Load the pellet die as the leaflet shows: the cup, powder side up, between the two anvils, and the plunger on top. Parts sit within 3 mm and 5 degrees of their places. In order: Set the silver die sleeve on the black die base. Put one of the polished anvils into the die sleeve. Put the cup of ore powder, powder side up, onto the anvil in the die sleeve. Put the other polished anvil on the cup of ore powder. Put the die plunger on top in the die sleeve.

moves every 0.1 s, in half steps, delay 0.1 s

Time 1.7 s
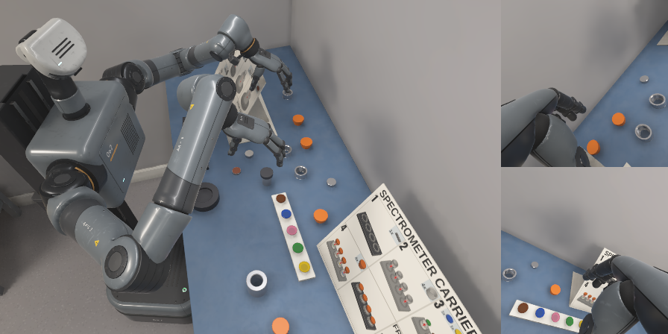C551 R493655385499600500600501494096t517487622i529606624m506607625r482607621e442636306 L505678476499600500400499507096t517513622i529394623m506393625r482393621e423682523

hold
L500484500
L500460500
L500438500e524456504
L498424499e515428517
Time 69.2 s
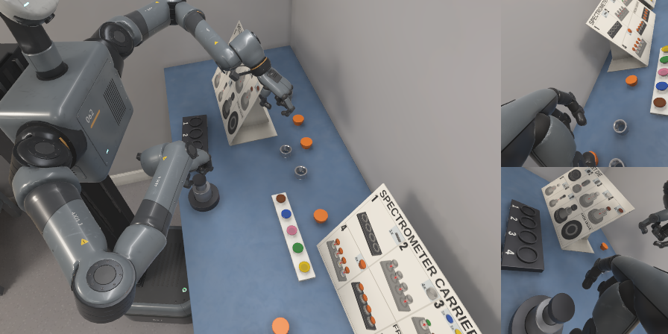C551 R449698402505600501556496583035t517510613i527582614m506543572r487541563e431631294 L510681450500600500411500545022t518481608i526427609m506456575r487460567e426631527

R528474441
R522482457
R511492478
R505498495
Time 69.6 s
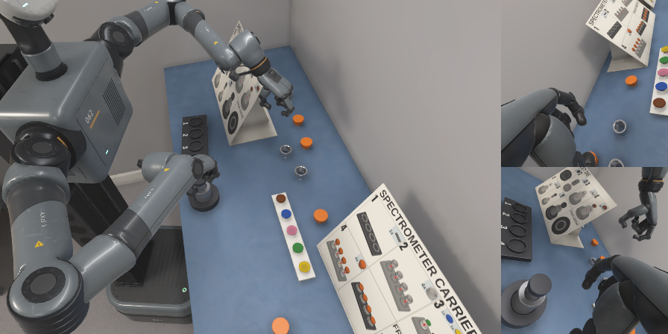C551 R454691390505600501555496583036t517511613i527582615m506544574r487540567e418619286 L510680449500600500411500545022t518481608i526427609m506456575r487460567e426631527

hold
hold
hold
hold
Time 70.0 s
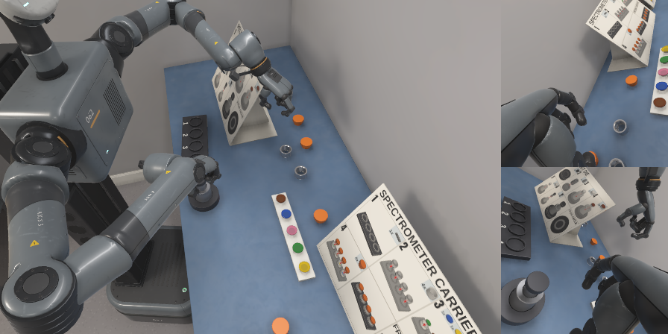C551 R455691389505600501555497583036t517511613i527582615m506544574r487540567e418618286 L510681449500600500411500545022t518481608i526427609m506456575r487460567e426631527

hold
hold
hold
hold
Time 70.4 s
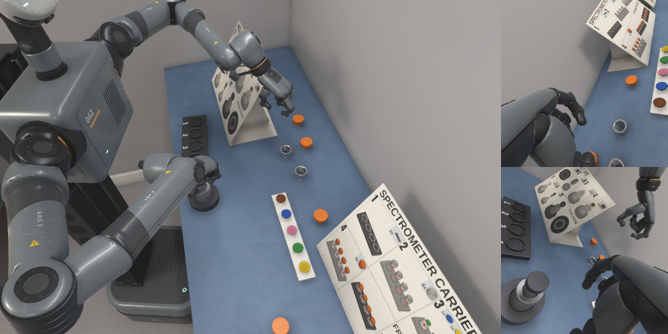C551 R455691389505600501555497583036t517511613i527582615m506544574r487540567e418618286 L510680449500600500411500545022t518481608i526427609m506456575r487460567e426631527

hold
hold
hold
hold
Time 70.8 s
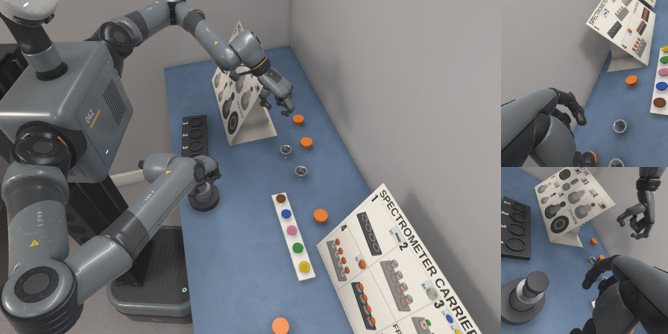C551 R455691389505600501555497583036t517511613i527582615m506544574r487540567e418618286 L510680449500600500411500545022t518481608i526427609m506456575r487460567e426631527

done
